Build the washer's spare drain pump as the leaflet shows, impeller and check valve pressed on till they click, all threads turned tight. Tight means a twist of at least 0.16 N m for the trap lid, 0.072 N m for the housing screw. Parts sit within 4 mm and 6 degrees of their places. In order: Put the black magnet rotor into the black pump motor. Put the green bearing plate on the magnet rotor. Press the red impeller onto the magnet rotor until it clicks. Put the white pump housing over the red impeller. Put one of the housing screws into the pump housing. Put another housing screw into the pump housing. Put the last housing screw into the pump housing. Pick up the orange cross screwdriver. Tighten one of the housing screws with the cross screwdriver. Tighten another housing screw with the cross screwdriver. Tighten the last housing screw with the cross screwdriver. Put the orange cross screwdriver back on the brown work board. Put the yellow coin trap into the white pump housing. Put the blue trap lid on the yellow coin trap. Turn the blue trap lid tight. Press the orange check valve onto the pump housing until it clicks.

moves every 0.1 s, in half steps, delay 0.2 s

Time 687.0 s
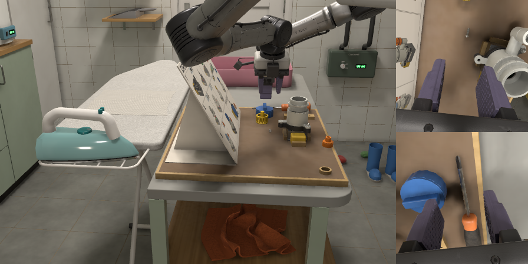C522 R556610612500600500510500600050e624527585 L548591558501598519600500493040e501535485

L523580514480510502500e567510538
L517554507489506503500
L508526502495504503500
L502508501
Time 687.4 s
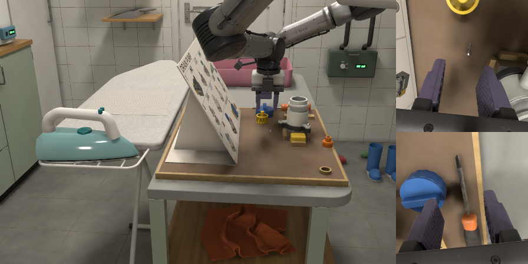C522 R556610612500600500510500600050e624527585 L551607563501600501599500484040e515537494

hold
hold
L504506501500498500473
L503514503
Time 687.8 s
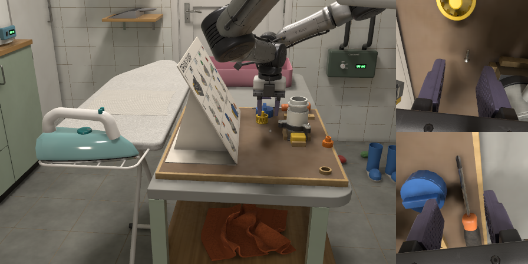C522 R556610612500600500510500600050e624527585 L552609564500600500599500483040e516537495

L506526506500496500500
L508536509500492500500
L509540511500492500500
L507538511500494500500
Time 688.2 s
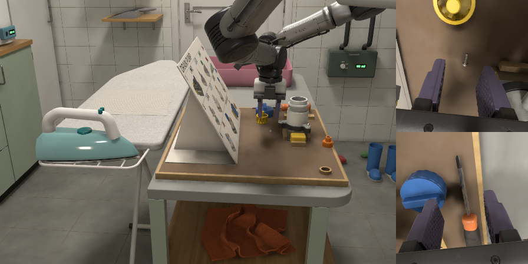C522 R556610612500600500510500600050e624527585 L553614564500600500599500486037e521539496

L504534506
L501526503
L500518500
L500512500
